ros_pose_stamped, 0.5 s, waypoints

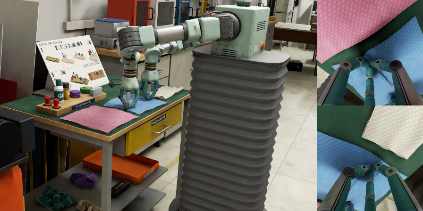R 439 60 817, 1 0 -100, -100 4 -1, 0, tips 0 -7 147, 7 4 146, -6 4 146. L 445 244 813, 1 0 -100, 100 -4 1, 1, tips 0 8 142, 7 -5 141, -7 -5 141. Base. Camera -467 1701 1382, 44 -85 -31, -88 -47 6
right_pose: {position: {x: 0.4387, y: 0.0601, z: 0.8171}, orientation: {x: -0.694, y: 0.720, z: -0.002, w: 0.002}}
right_gripper: {position: 0.0000}
right_thumb: {thumb_x: 0.0000, thumb_y: -0.0066, thumb_z: 0.1467}
right_index: {index_x: 0.0071, index_y: 0.0039, index_z: 0.1464}
right_middle: {middle_x: -0.0063, middle_y: 0.0037, middle_z: 0.1464}
left_pose: {position: {x: 0.4452, y: 0.2437, z: 0.8129}, orientation: {x: 0.721, y: 0.693, z: 0.003, w: 0.002}}
left_gripper: {position: 0.0010}
left_thumb: {thumb_x: 0.0000, thumb_y: 0.0081, thumb_z: 0.1422}
left_index: {index_x: 0.0068, index_y: -0.0053, index_z: 0.1411}
left_middle: {middle_x: -0.0071, middle_y: -0.0052, middle_z: 0.1410}
base: {forward: 0.0000, left: 0.0000, turn_left: 0.000}

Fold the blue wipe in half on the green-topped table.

right_pose: {position: {x: 0.4378, y: 0.0602, z: 0.8153}, orientation: {x: -0.695, y: 0.719, z: -0.001, w: -0.001}}
right_gripper: {position: 0.0191}
right_thumb: {thumb_x: 0.0000, thumb_y: 0.0173, thumb_z: 0.1353}
right_index: {index_x: -0.0192, index_y: -0.0110, index_z: 0.1295}
right_middle: {middle_x: 0.0198, middle_y: -0.0114, middle_z: 0.1294}
left_pose: {position: {x: 0.4451, y: 0.2445, z: 0.8095}, orientation: {x: 0.721, y: 0.693, z: 0.002, w: 0.000}}
left_gripper: {position: 0.0000}
left_thumb: {thumb_x: 0.0000, thumb_y: -0.0042, thumb_z: 0.1366}
left_index: {index_x: -0.0072, index_y: 0.0044, index_z: 0.1326}
left_middle: {middle_x: 0.0059, middle_y: 0.0036, middle_z: 0.1324}
base: {forward: 0.0000, left: -0.0001, turn_left: 0.000}
